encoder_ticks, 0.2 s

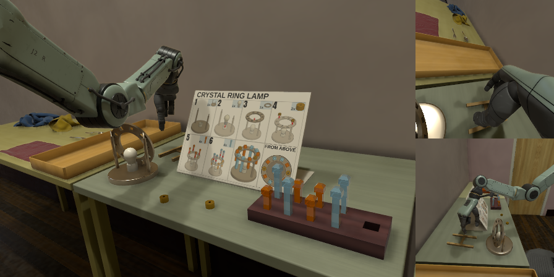R joints -30 45 65 23 -83 -27, 649 449 136, -14 2 -99, 46 89 -5, 41, tips 20 16 149, 20 101 150, 8 53 90, -13 49 79. Torso joints 630. Base. Camera 137 -530 397, 57 77 -29, 79 -61 -9
1705,2563,2782,2314,1100,1740,41,20,16,149,20,101,150,8,53,90,-13,49,79,630,0,0,2048

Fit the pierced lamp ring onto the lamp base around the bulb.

1706,2575,2749,2375,1068,1661,30,20,21,149,20,90,150,7,53,89,-13,49,80,630,0,0,2048
